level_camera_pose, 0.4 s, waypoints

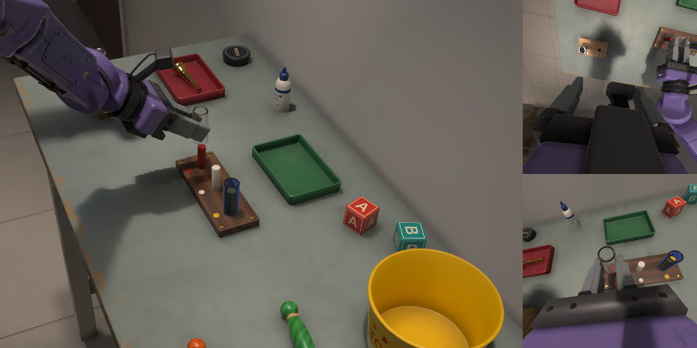R -72 659 903, 72 60 35, 44 0 -90, 24. L -244 475 1041, 0 100 0, 44 0 -90, 94. Camera 762, 3 64 77, 100 -5 0
R482665476572560535544500410024 L439619510500600500544500410094

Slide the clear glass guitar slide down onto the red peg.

R482667476571561535544501410016
